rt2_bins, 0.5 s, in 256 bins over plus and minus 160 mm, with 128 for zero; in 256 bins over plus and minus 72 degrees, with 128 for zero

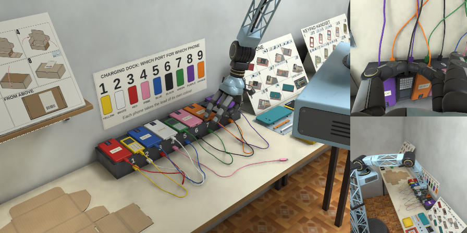R 620 -394 76, 14 22 -96, 28 92 25, 0, tips 0 -13 159, 30 108 170, 0 5 161, -30 96 176. Base. Camera 17 808 822, 52 -71 -48, -83 -55 -8

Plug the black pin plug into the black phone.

0 133 126 129 128 128 128 255 128 128 128 128 128 128 128 128 128 128 127 129 128 128 128
